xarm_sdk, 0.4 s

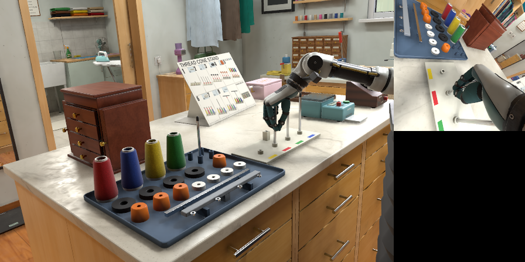R 456 -352 79, 4 5 -100, 88 47 6, 0, tips 16 39 124, 24 47 125, 6 48 124, -10 42 59, -22 41 54. Base. Camera 181 734 416, 44 -85 -29, -89 -44 -7
arm.set_servo_cartesian([456.3, -351.9, 79.3, 176.6, -1.4, 118.0])
arm.set_gripper_position(0)
arm.move_thumb(15.8, 38.7, 124.2)
arm.move_index(23.7, 47.4, 124.5)
arm.move_middle(6.0, 47.8, 124.4)
arm.move_ring(-9.7, 42.0, 59.3)
arm.move_little(-21.8, 40.8, 53.6)
base.move(0.0, 0.0, 0.0)

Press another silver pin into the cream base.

arm.set_servo_cartesian([457.5, -351.0, 88.9, 176.2, -1.8, 118.0])
arm.set_gripper_position(5)
arm.move_thumb(15.9, 44.8, 122.4)
arm.move_index(23.4, 46.0, 124.7)
arm.move_middle(6.0, 46.8, 123.6)
arm.move_ring(-9.8, 42.0, 59.2)
arm.move_little(-21.5, 40.9, 53.6)
